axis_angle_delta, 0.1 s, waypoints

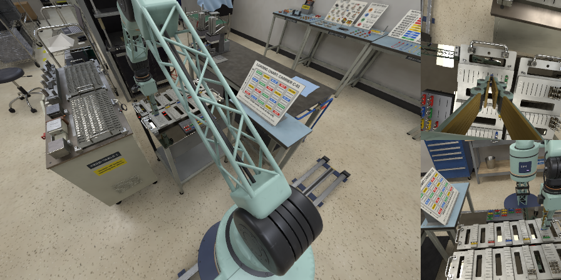R 950 6 87, -1 -1 -100, 100 7 -1, 6. Camera 43 167 795, 53 -36 -77, -56 -83 0

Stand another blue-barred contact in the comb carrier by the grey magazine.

position: 0.1 -0.1 -0.3; rotation: 0.63 -0.77 -0.06 0.6; gripper: 0.0
